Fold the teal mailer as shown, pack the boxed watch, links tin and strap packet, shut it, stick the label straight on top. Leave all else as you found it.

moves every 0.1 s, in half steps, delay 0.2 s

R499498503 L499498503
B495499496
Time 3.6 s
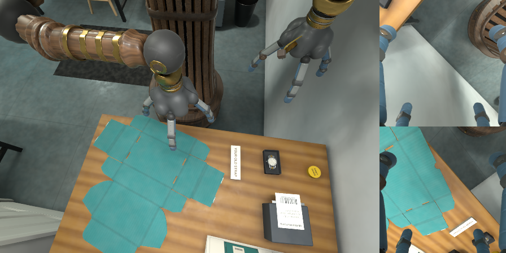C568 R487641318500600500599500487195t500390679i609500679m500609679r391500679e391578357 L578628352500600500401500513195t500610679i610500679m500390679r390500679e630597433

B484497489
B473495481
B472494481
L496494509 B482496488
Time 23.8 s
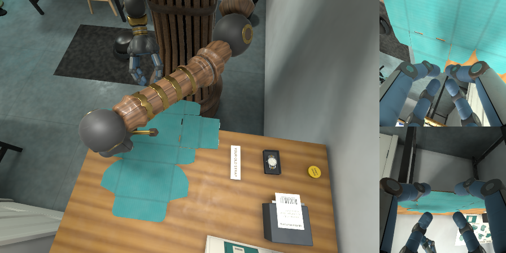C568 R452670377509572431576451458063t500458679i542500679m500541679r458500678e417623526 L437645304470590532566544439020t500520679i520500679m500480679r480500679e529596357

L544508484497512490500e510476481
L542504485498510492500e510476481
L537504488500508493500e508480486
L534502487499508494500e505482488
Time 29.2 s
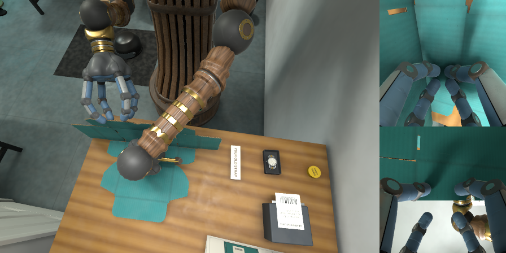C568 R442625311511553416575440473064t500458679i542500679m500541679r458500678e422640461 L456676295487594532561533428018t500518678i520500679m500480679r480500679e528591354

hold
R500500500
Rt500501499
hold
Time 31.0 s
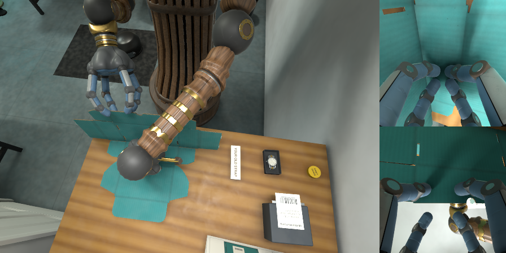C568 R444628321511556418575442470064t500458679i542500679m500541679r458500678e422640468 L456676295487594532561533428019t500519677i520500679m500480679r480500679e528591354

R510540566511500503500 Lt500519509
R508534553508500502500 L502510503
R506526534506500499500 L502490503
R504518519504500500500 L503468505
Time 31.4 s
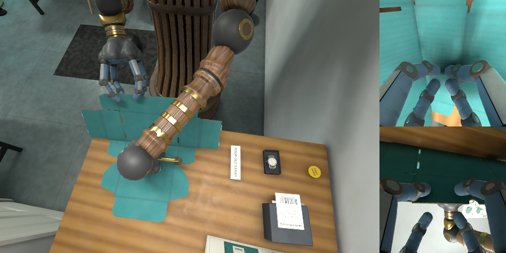C568 R446636337510562422576445466064t500458679i542500679m500541679r458500678e420639483 L456676295487594532561533428019t500519677i520500679m500480679r480500679e528591354

R503512512503500501500 L510444510497500502500t500514505e546506499
R504512514503500501500 L516426519493500504500t500498499e566514506
R504512519503500501500 L523418528490498506500t500486494e572522516
R504512519503500501500 L525420532489498509500t500485494e568524521
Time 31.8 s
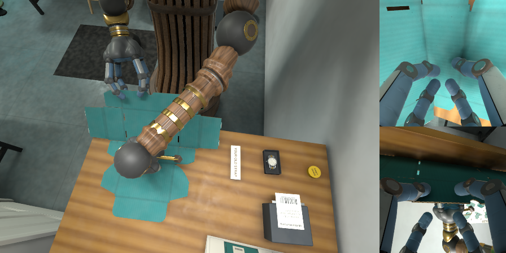C568 R447641342510565425576446464064t500458679i542500679m500541679r458500678e420638488 L457670295486594531561532427037t500537686i520500679m500480679r480500679e533592354

R502512515503500501500 L524430530489500509500t500489495
R500516512503500501500 L518446527492500507500
R501532518504500500500 L511472535502498508500
R503552526507500500500 L505496548512496514500
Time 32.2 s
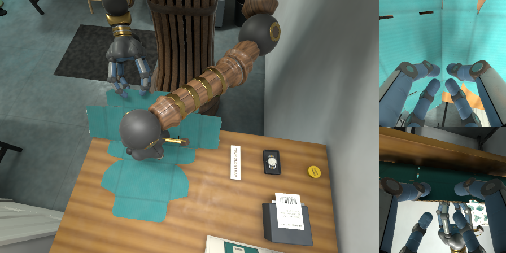C568 R448644345510567426576447463064t500458679i542500679m500541679r458500678e419637491 L462653301481596521560529425022t500522680i520500679m500480679r480500679e549598359

R506572534507500500500 L502510563519496517500
R506584538505500501500 L502516568522496517500
R503590533505500501500 L502532559519496517500
R501590522 L501552546514496513500
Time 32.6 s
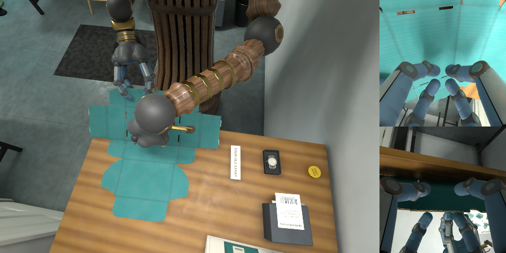C568 R448655350510570429577449460064t500458679i542500679m500542679r458500678e419636498 L463651311471592526559538429021t500520679i520500679m500480679r480500679e554606366

R502582515 L499560526508498507500
R500568512 L501552509
R500538507 L501530502
R500510504
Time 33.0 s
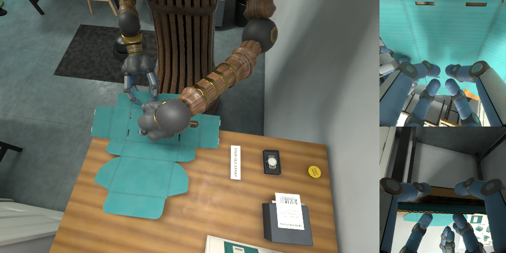C568 R449674356509572431577451459064t500458679i542500679m500542679r458500678e418633505 L463660321462586535556551435020t500520679i520500679m500480679r480500679e555615376

hold
hold
hold
hold
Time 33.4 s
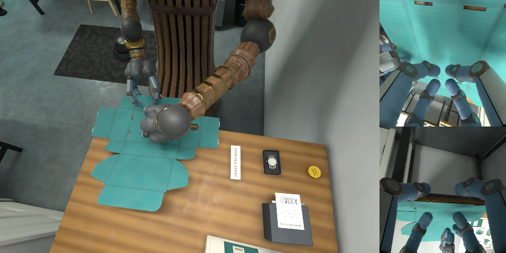C568 R449679356509572431577451459064t500458679i542500679m500542679r458500678e418633506 L463664321462586535556551435020t500520679i520500679m500480679r480500679e554615377

Re508500498
Re519500501
R499500503e526500501
Re528500500
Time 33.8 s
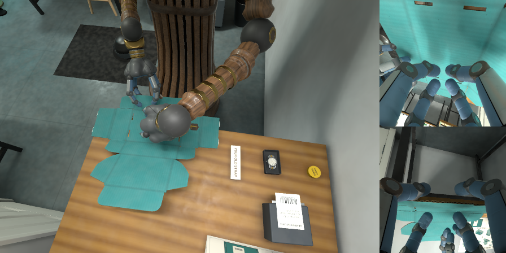C568 R449679356509572431577451459064t500458679i542500679m500542679r458500678e418633506 L463664321462586535556551435020t500520679i520500679m500480679r480500679e554615377

Re528498500
R501498502500500500500e528498500
R501500502e528498500
Re528498500
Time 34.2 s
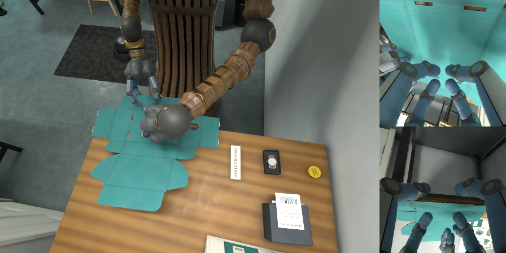C568 R449679356509572431577451459064t500458679i542500679m500542679r458500678e424632508 L463664321462586535556551435020t500520679i520500679m500480679r480500679e554615377

R500500507t500503500i497500500m500497500r502500501e526496506 L499500503498500501500t500497500i498500500m500502500r503500500
R501506530t500505500i495500500m500495500r507500501e518488527 L499500505490500499500t500495500i496500500m500504500r505500500
R503510556500498500500t500505500i495500500m500495500r504500500e507476552 L495498507480498498500t500495500i495500500m500505500r505500500
R496496576497494499500t500505500i495500500m500495500r506500500 L493498511476498498500t500496500i495500500m500505500r504500500
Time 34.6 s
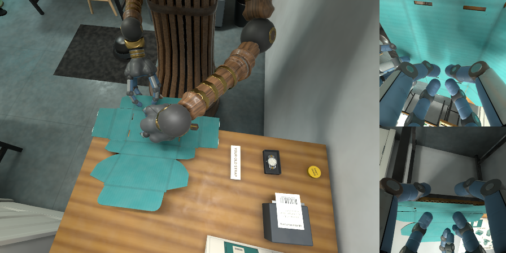C568 R449679357509572431577451459062t500459679i541500679m500541679r458500679e430632509 L463665321462586534556550434018t500519679i519500679m500481679r481500679e555616377

R484476581495490499500t500503500i498500500m500498500r502500500 L493500511476498498500t500494497i492500496m500508496r509500495e513516527
R460450551492482498500t500506497i490500496m500491496r511500496 L494500510477498497500t500499500i498500500m500502500r501500500
R437430516491474496500t500502500i497500500m500498500r503500500 L493500508477498497500
R425424495488468495500t500506498i491500497m500492497r509500497 L492502507476500498500t500501501
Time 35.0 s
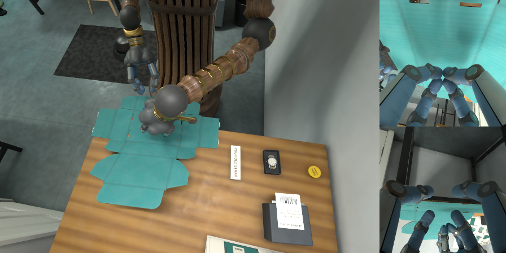C568 R447677373514570430579449465051t500465679i536500679m500536679r464500679e429624524 L462665322463591518558537427006t500513678i513500677m500487677r488500678e557620383

R423426487488466495500t500511496i485500493m500484493r515500493 L492502507476500498500
R423436471489464497500t500499501i502500501m500501501r498500501e421518456 L494500510477498497500
R426448453491464496500 L494500510477498497500
R432466435493466495500 L496502509477498497500
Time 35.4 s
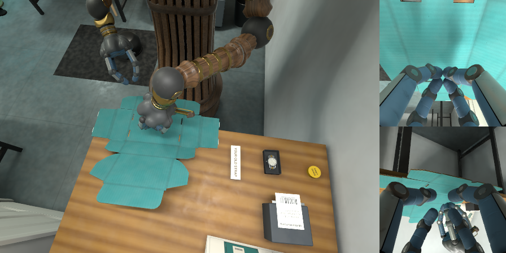C568 R432661371533564430583445489029t500474675i523500674m500523674r477500674e409623526 L460665323465594501559523422008t500514679i514500679m500486679r486500679e558624391

R438480425493468495500 L496502509477498497500
R445490425495474496500 L495500507478500499500
R455492434495478496500 L498500508482500497500
R460494440496480498500 L500500507485498497500
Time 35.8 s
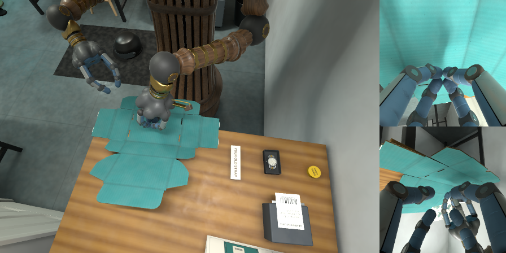C568 R417654357552558438581442513045t500467679i532500678m500532678r468500679e400631505 L459666324467593484560508421008t500514679i514500679m500486679r486500679e558628399

R465496448497482499500 L498500508486498499500
R471496454499486498500 L499500505487500498500
R472498456501488497500 L499500505487500498500
R474498455502488499500 L499500505488500500500
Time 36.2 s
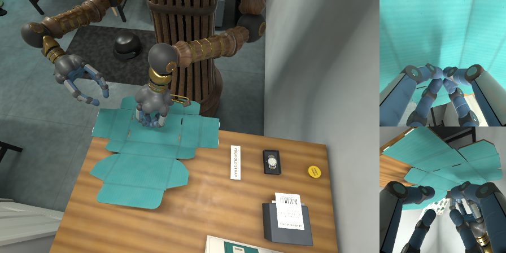C568 R409653345563555445576440527045t500467679i532500679m500532678r468500679e406639478 L458666325469591473561498421008t500514679i514500679m500486679r486500679e557632406

R477500449505490497500e550490362 L499500505487498498500
R479502440511496491500e531480366 L499502505485498497500
R476502435515500489500e514472372 L497502506483500498500
R481504432521504488500e505468386 L496500509481500499500
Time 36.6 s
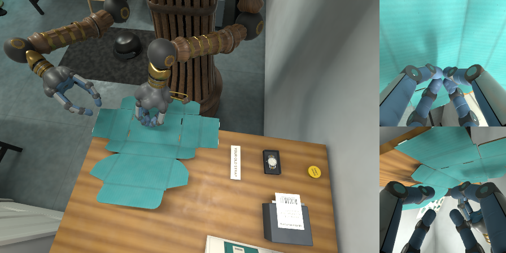C568 R404653334570553452570436532045t500467679i532500679m500532678r468500679e418639451 L458666325470589465561489422008t500514679i514500679m500486679r486500679e556634412

R488506431527510487500e501464398 L496500509477498497500
R494508434530514485500e501466414 L496502509477498497500
R499508438529516483500e499466427 L494504510477498497500
R501510442528516484500 L496508509476498498500
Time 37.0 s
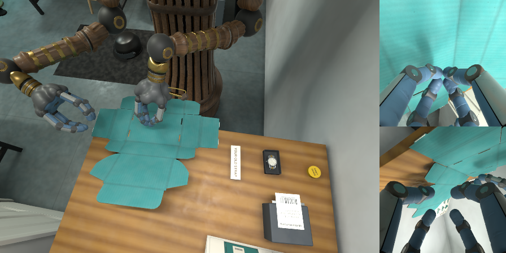C568 R401654319575552458563424518045t500467679i532500679m500532678r468500679e420632425 L456666326472583451561476425008t500514679i514500679m500486679r486500679e557635419

R500510440529518486500 L496514509477498497500
R500508440529518486500 L497528506483500498500
R500508440528516484500 L498536504490500499500
R498508441528516484500 L501536502e505500504
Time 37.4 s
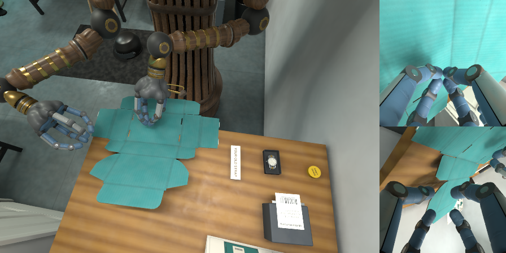C568 R400657305577550460552415493045t500467679i532500679m500532678r468500679e418625410 L455669327474574438562463431008t500514679i514500679m500486679r486500679e564634420

R498508441528516484500 L501528502e500502504
R499508443528516484500 L502522503e499502503
R505508444529516486500 L502518503e499502503
R521506453522514490500 L501520502e498500501
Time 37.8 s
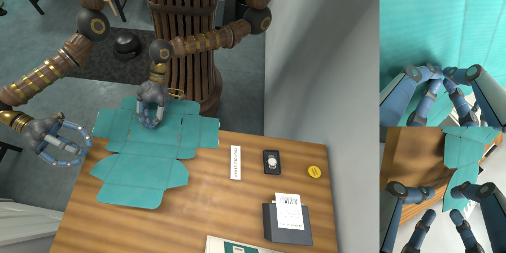C568 R400660290580547463536413466045t500467679i532500679m500532678r468500679e412613394 L455677327475572435562461432008t500514679i512501678m500486679r486500679e566634420

R540504465515510494500 L500524500i504498503e497502502
R534502483 L500524500i506496503m503498501
Li508495504m504496502r501499499
R500500500 Lt500499499i511493505m506496502
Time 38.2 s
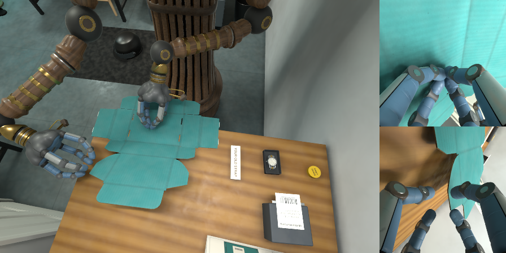C568 R406661282580547463528416453045t500467679i532500679m500532678r468500679e411608389 L456678327474572435562460432007t500516680i508504676m496489677r485501680e566634420

Li512492506m507495503
R503498501 Li514491506m507494503
R528496500496498500500 Li515490507m508493504
R556492500492496502500 Li516489507m509493504
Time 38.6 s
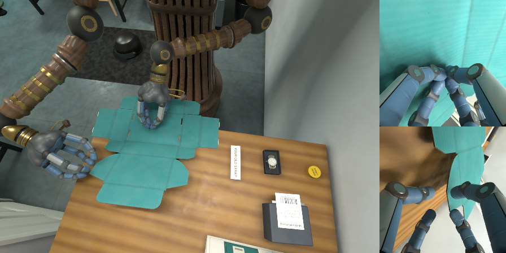C568 R406661282580547463528416453045t500467679i532500679m500532678r468500679e412608389 L456678327475572435562461432008t500517680i508504675m496489677r485502679e566634420

R572488504489492504500 Lt500499499i517488507m509492504
R574484508486488504500e548516519 Li518487508m510492504
R555482519480484505500e536516518 Li519486509m510491505
R533480529473480509500e521520525 Li520485509m511491505
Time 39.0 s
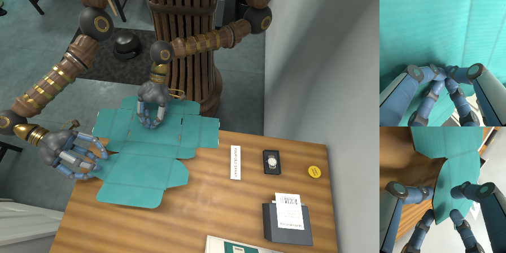C568 R418659282580547463532414460046t500467679i532500679m500532678r468500679e419612392 L455678327474572435562461432008t500517679i509504675m497489677r485502679e566634420

R518478536470478508500e512520528 Li521484510m512490505
R516478539470478508500e508518526 Li522483510
R514484540470478508500t500501500 Li523483510m512489505
R514490540472478507500 L499524498i524482510m513489505
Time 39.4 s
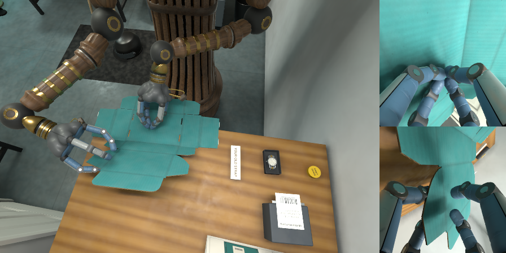C568 R426655289582545466542411483046t500467679i532500679m500532678r468500679e426616398 L455677327474572435562461432009t500517679i509503676m497489678r485501679e566634420

R511494542472478507500 Li526482510
R510496545472478507500 Lm514489505
R510500545472478507500 Li527481510m514488505
R510504545470478508500 Li528481510m515488505
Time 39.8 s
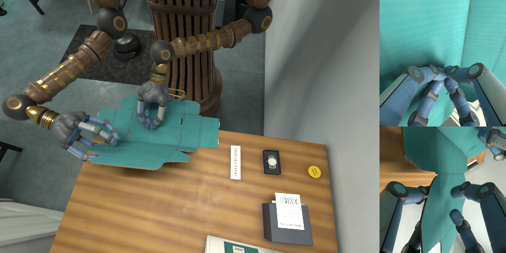C568 R429652298585544470549413511045t500467679i532500679m500532678r468500679e427621405 L456677327474571435562460432009t500517679i509502677m498488678r485501679e566634420

R507514544470478508500 Li529480510
R504526544472478507500 Li530480510
R502532543472478507500 Lt500498500m516487505
R501534541472478507500 Li531480510
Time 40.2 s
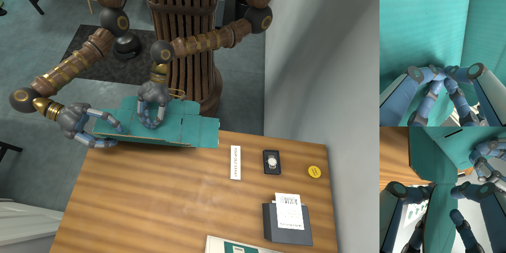C568 R431654308586543474551423538045t500467679i532500679m500532678r468500679e426626413 L456677327474571435562460432010t500517679i509502677m498488678r485501679e566634420

R499532538473478506500 Li532480510m516487504
R498526533473476506500 Li532480510m516487504
R499522531472476507500t500500499e480510517 Li533480510m516487504
R498518529472478507500e472512523 Lm517488504
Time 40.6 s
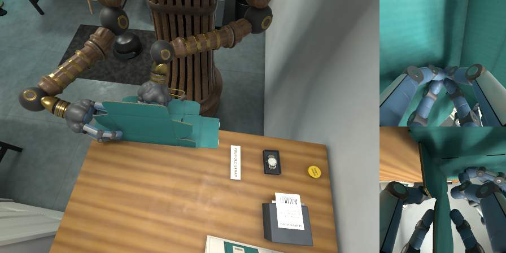C568 R431661316588543479546437562045t500467679i532500679m500532678r468500679e424629419 L456677327474571435562460432009t500516680i510501677m499487679r486500679e566634420

R496520530471478505500e474510522 Li534480510
R496522530472478504500e477508520 Lt500498499
R497522532472478504500t500501500e481508518 Li535480510
R498520529475480505500e481506518 Li535480511m517488505
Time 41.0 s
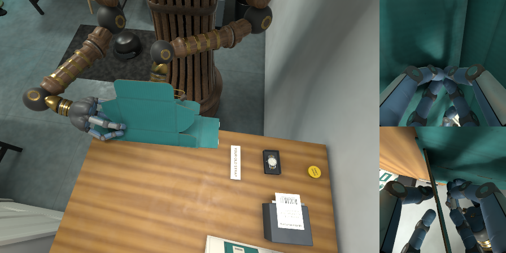C568 R431665322589543485536456582046t500467678i532500679m500532678r468500679e419631424 L456677327474571435562460432010t500515679i510501677m499486678r486500679e566634420

R499514519486486504500e486504512 Li536480511
Re494502506 Lt500499500i537480511
R502510508503500501500t500505499 Li537479511
R501510506504500500500t500504499r501500500 Li538479511
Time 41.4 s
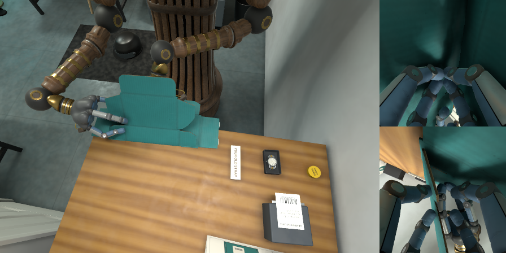C568 R430667327589543488526472592049t500463680i532500679m500532678r468500679e415633427 L456677327474571434562461433008t500514679i511501677m500487678r486500679e566634420

Rt500506498i495500498m500495498r505500498 Li539479511
Rt500509496i491500496m500491496r510500496 Lm517487505
Lt500499499i540478511
Rt500508497i495500498m500496498r506500498
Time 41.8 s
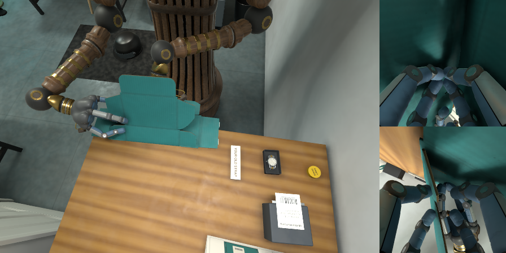C568 R430668327589543488526472593047t500464680i531500678m500530678r469500678e415633427 L456677327474571434563461433008t500514679i511501677m500487678r486500679e566634420

Ri499500500m500499500 Li541478511
Rr503501499 Li542477511
Rt500506498
Ri501500501m500501501r502501499
R501506506507502500500t500505498i502500501m500502501r501501499 Li543477511
R502498499517508497500i503500501m500503501r500501500 Lm518487505
R502488487528518496500t500504498i503500501m500503501
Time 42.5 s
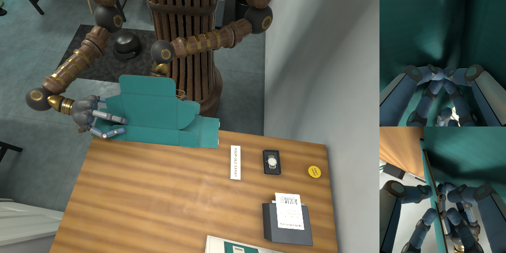C568 R430668326589543488526472593040t500465679i525500676m500525676r471499677e415633427 L456677327474571434563461433007t500513679i511501677m500487679r486500679e567634420

R501482478534522494500r501500500 Li543477511m517487505
R501478474534524494500t500502500i506500502m500506502r496500501 Li542477511
R502480471532524495500t500502501
R502486471531524494500 Li542476511m516487505
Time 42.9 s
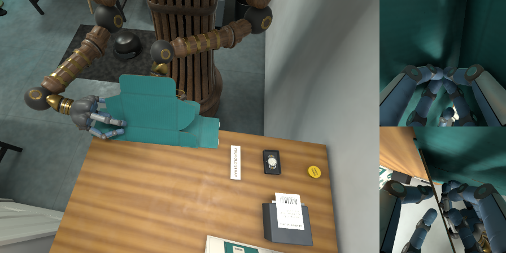C568 R430665324589543485534457584042t500466678i528500677m500527677r471500677e415633427 L455676327474571434562460432008t500514679i512500678m501486679r486500679e566634420

R501490469531522494500m500502501r498500501
R501492469531522494500 Lm515487505
R499494470530522492500
R496496472529522490500
